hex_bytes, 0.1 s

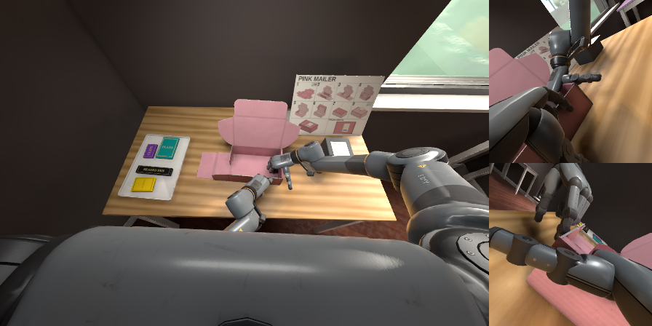R 142 742 355, -23 97 -1, -97 -23 -2, 13, tips 123 4 47, 23 32 97, 6 35 93, -12 31 87. L 81 689 249, 13 97 19, -57 23 -79, 53, tips 17 0 124, 28 -94 124, 6 -44 75, -13 -40 67. Base. Head 3 61. Camera 1542, 0 88 48, 100 0 0

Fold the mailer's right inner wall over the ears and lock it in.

8028147F97E27F2802DE78008008007FF84D82A80080080080283886E8008008008008008006E0800800800800800800800800800800800800800800800800800
